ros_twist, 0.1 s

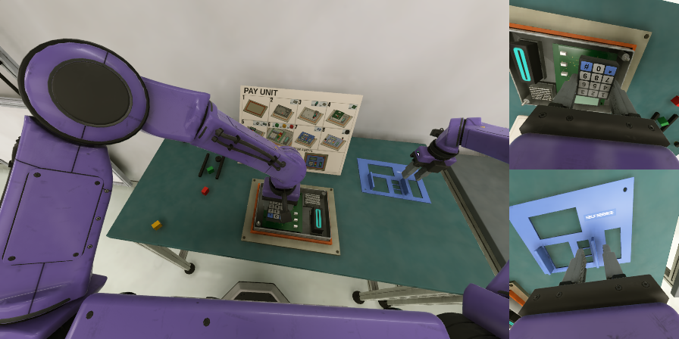R 545 -552 62, 0 0 -100, -15 -99 0, 33. L 385 -56 87, 0 0 -100, 13 99 0, 57. Base. Camera 123 2 634, 59 3 -81, 5 -100 0

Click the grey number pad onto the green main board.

right_twist: {linear: {x: 0.000, y: 0.000, z: 0.000}, angular: {x: 0.00, y: 0.00, z: 0.00}}
right_gripper: {position: 0.033}
left_twist: {linear: {x: 0.004, y: 0.006, z: -0.021}, angular: {x: 0.07, y: 0.00, z: 0.06}}
left_gripper: {position: 0.047}
cmd_vel: {linear: {x: 0.000, y: 0.000}, angular: {z: 0.00}}
